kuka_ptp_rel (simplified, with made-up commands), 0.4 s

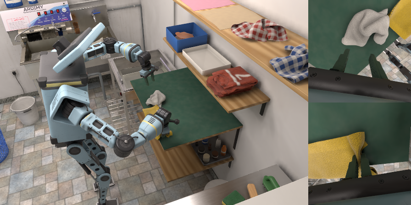R joints 61 46 -58 89 -107 85 36, 483 -281 903, 1 18 -98, -1 -98 -18, 8. L joints 99 27 -93 86 84 -83 -2, 534 132 1034, 14 -1 -99, -87 -48 -12, 49. Torso joints 512. Base. Camera 152 -1346 2092, 20 74 -64, 95 -30 -5

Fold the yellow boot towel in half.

R: PTP_REL {A1 0.59, A2 -0.08, A3 -0.25, A4 1.00, A5 -0.57, A6 0.82, A7 0.98}
R: GRIP(5.3)
L: PTP_REL {A1 0.03, A2 0.05, A3 0.01, A4 0.09, A5 0.00, A6 -0.01, A7 0.04}
